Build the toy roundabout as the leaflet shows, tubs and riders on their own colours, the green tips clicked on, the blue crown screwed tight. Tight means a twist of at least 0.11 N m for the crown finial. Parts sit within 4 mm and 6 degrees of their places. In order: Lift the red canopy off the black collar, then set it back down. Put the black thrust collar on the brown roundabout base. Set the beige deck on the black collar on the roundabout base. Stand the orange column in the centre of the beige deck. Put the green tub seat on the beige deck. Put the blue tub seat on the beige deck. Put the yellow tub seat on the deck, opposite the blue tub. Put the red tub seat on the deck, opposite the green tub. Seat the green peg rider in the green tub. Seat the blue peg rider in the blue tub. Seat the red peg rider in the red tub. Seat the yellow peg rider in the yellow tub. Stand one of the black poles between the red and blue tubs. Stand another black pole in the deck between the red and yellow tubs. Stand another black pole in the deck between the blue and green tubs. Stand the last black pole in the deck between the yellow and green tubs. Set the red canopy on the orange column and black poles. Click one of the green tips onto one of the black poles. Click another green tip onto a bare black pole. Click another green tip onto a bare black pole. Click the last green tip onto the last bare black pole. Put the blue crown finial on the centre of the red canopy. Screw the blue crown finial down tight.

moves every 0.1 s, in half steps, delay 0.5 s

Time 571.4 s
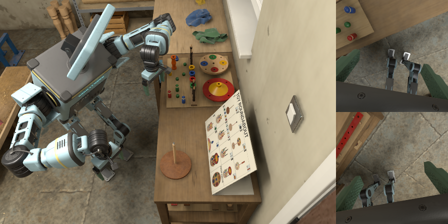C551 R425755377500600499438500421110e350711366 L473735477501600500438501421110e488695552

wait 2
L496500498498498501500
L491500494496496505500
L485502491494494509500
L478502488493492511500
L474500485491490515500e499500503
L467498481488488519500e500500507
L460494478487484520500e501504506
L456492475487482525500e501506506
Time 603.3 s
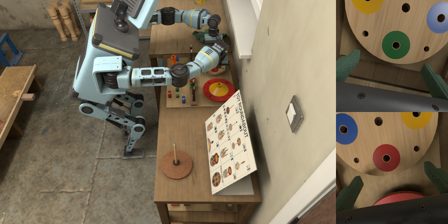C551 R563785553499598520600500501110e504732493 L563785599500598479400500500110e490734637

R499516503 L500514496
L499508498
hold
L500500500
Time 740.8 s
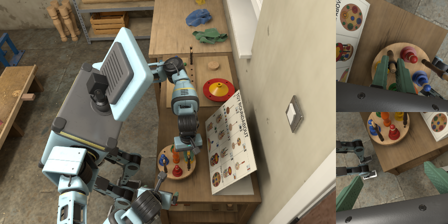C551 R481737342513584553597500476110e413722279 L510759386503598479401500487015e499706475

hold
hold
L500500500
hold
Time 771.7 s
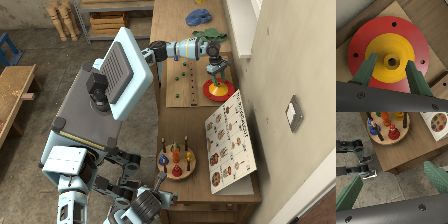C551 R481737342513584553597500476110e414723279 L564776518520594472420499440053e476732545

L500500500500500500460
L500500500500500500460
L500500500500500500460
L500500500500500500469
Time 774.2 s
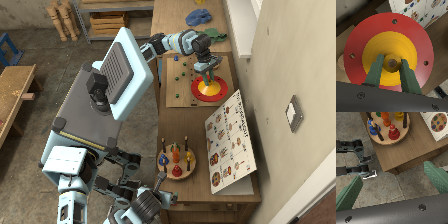C551 R481737342513584552597500476110e414723279 L542737479521594474422500437029e478719543

L446482406
L446484406
L449482407
L448482405500498500500
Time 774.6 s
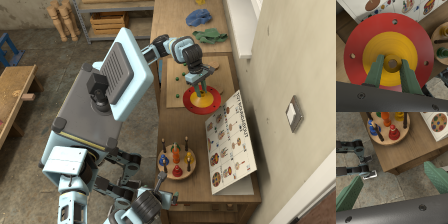C551 R481737342513584552597500476110e414723279 L530734458522594474423500436029e484716536

L448482405e522466422
L446486406e516462419
L446488406497498499500
L450496409
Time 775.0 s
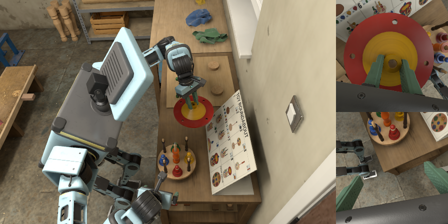C551 R481737342513584552597500476110e414723279 L519731440522594474424500435029e491711524

L454506415
L465518440500500500500
L478524464
L490516485
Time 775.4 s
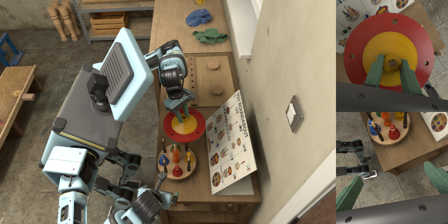C551 R481737342513584552597500476110e414723279 L507728419522594475425500434029e496703506

hold
hold
L501506502
L501514502
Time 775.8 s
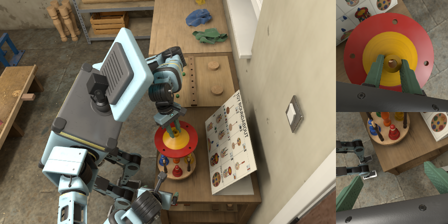C551 R481737342513584553597500476110e414723279 L496730400523594475426500433029e498700489

L500514500
L498512501
L498516501
L500520500
L500524500
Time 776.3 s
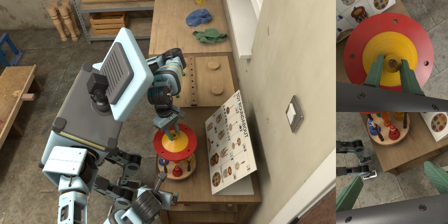C551 R481737342513584553597500476110e414723279 L496732399523594474425500433029e498701487

L500526500e503508508
L500530500
L500528500
L500522500
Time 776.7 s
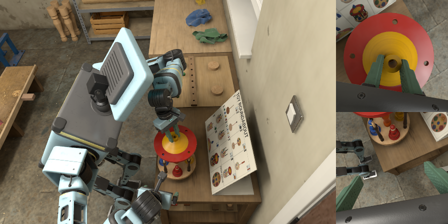C551 R481737342513584553597500476110e414723279 L496736399523594474425500433029e499704487

L500514500
L500508500
L500508500
L500512500
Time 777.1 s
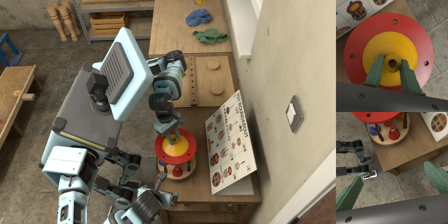C551 R481736342513584553597500476110e414723279 L496742399523594474425500433029e500706488

L500514500
L500516500
L500518500
hold
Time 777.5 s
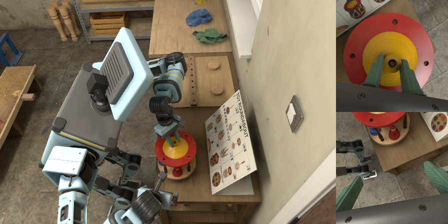C551 R481737342513584553597500476110e414723279 L496746399523594474425500433029e500708488

L501502502
hold
L500500500
L500502500500500500523
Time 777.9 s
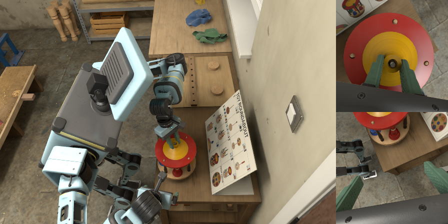C551 R481737342513584552597500476110e414723279 L496749399523594474425500433029e501710488

hold
hold
hold
L500496500500502500488
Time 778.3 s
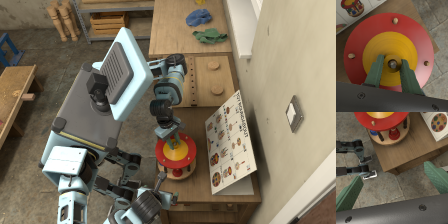C551 R481737342513584553597500476110e414723279 L496751399523594474425500433029e501711489

L500480500
L501462502
L501452516
L502450537503502501500
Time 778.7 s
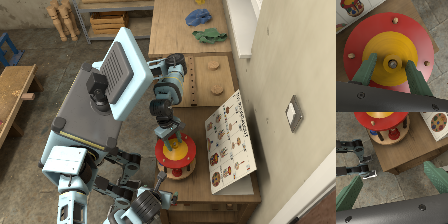C551 R481737342513584553597500476110e414723279 L496751399523594474425500433052e501711489

L502468567503508501500e490486563
L503490592501512502500
L505510606502514503500
L503524607505516504500
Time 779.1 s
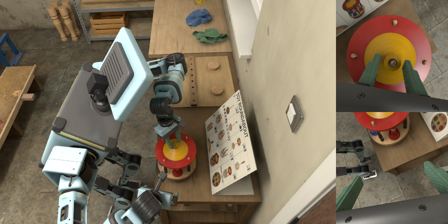C551 R481737342513584553597500476110e414723279 L496748399523594474425500434040e500709489

L504530604507516503500
L504532604507516503500e458532602
L502534605505516504500e446530602
L502534605504516502500
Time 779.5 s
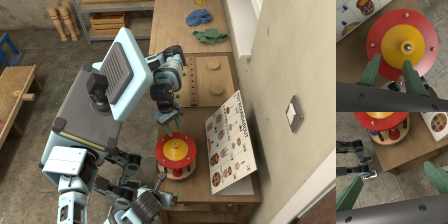C551 R481737342513584553597500476110e414723279 L497740413521594474422500438040e498707502

L504532604504516502500
L504532604505516504500
L503532602507516503500
L503534602506516501500
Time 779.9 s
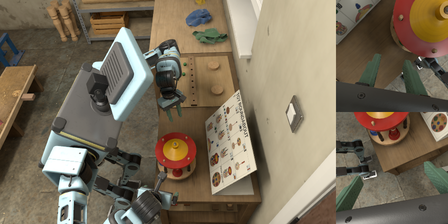C551 R481737342513584553597500476110e414723279 L498746437516595475415500448040e491715525

L504532604506516501500
L504532604506516501500
L505536603506516501500
L506540600506516501500
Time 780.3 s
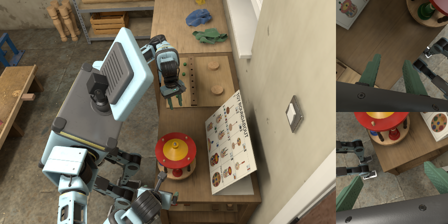C551 R481737342513584553597500476110e414723279 L499753460511596475409500459040e476722546

L504548597506516501500
L502558591506514501500
L503570573506512501500
L502578556503512501500
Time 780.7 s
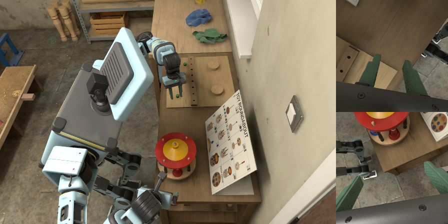C551 R481737342513584553597500476110e414723279 L500760483507597478404500471040e457726560

L501568532
L501550513502502499500
L500528504
hold
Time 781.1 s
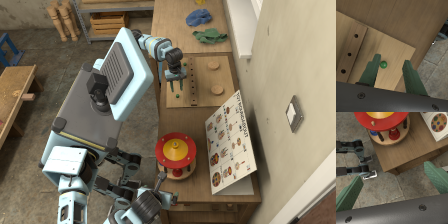C551 R481737342513584553597500476110e414723279 L501771504503598481402500482040e441726566

hold
hold
hold
L501512502
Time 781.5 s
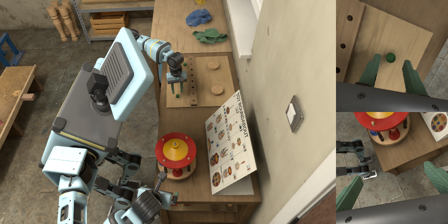C551 R481737342513584553597500475110e414723279 L501786513502598482401500488040e437726567

L499526503
L499534503
L500532500
L500526500
L500518500
